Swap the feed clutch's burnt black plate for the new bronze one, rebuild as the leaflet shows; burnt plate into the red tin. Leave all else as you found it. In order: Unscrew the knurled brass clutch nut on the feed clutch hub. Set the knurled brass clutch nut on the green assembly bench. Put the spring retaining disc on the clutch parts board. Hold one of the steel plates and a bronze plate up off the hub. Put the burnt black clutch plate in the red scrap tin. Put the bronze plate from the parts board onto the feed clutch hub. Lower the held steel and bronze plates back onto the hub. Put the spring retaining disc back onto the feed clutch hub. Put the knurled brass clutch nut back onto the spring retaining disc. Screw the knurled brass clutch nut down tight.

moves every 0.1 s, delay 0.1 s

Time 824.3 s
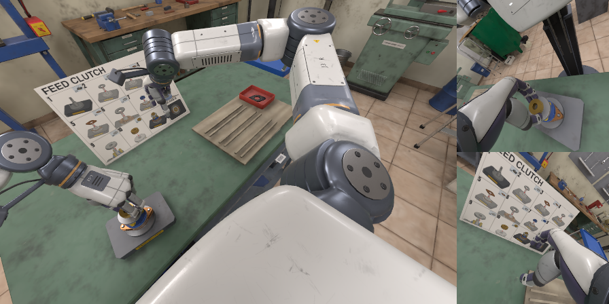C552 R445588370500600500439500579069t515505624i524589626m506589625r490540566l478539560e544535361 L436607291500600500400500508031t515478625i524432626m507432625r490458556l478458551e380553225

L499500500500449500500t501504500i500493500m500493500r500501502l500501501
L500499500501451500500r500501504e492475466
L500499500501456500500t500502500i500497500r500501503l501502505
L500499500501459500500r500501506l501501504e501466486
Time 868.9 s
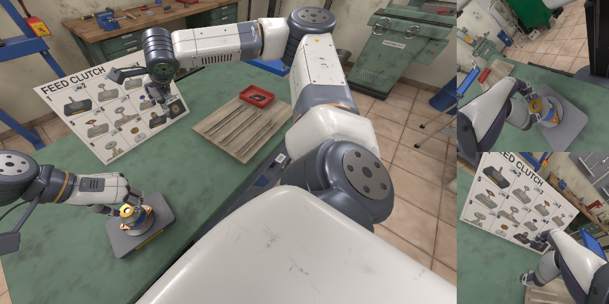C552 R445588370500600500439500579069t515505624i524589626m506589625r490540566l478539560e544536361 L435608292499600501405499468029t516476624i524430625m505432624r490457556l478459551e394506228

Lt499504500i500495500m500495500
L500500500t499512500i500488500m500488500r500502503l500501503
Lt499510500i500492500m501490500r500502506
Lr500502506l501503504
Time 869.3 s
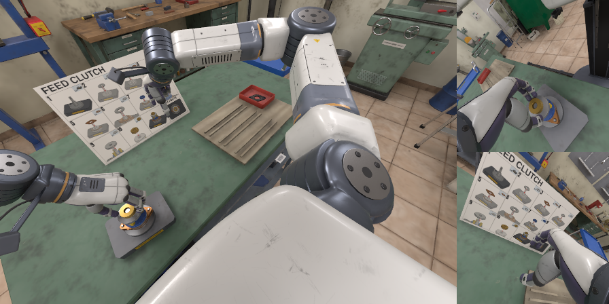C552 R445588370500600500439500579069t515505624i524589626m506589625r490540566l478539560e544536361 L435608292499600501405499468046t515484624i524422625m505423625r490459558l478459553e394506228

Lt500501500m501499501r500500502l501501504
Lr500500502l501501504
Lr500500502
Lr500501503l500500502
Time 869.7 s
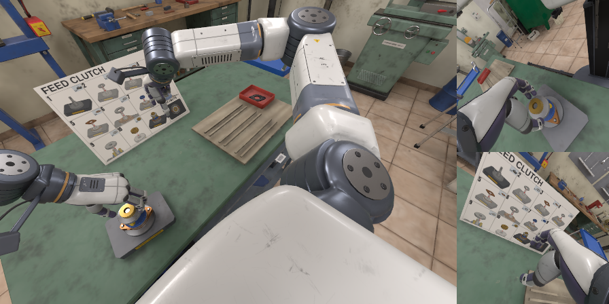C552 R445588370500600500439500579069t515505624i524589626m506589625r490540566l478539560e544536361 L435608292499600501405499468052t515487624i524420625m506420625r490460563l479461558e394506228

Lr500500502
Lr500500502
L500499500
L500495500
L500489500
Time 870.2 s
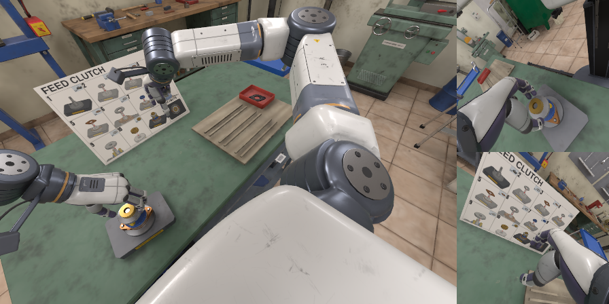C552 R445588370500600500439500579069t515505624i524589626m506589625r490540566l478539560e544536361 L435608292499600501405499468052t515487624i524420625m506420626r490460566l479461559e395506228

L499479499e500492488
L498469498500498500500e500488481
L491461496500491500500e499484471
L483460494500483500500t500505500i500495500m500495500e496485461
